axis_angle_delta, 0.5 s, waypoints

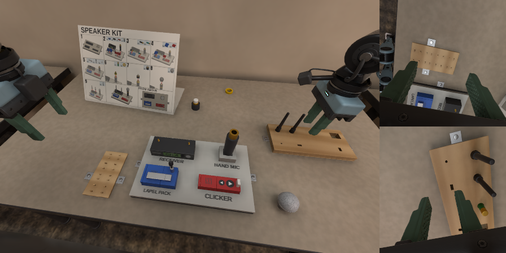R 560 -295 137, 0 1 -100, 100 0 0, 34. L 415 360 212, 0 0 -100, 100 0 0, 69. Base. Camera 208 10 480, 66 9 -75, 13 -99 0

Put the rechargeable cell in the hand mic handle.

right position: 6.8 -8.4 -3.3; rotation: -0.77 -0.64 0.01 0.5
left position: 0.0 0.0 0.0
base: 0.0 0.0 0.0
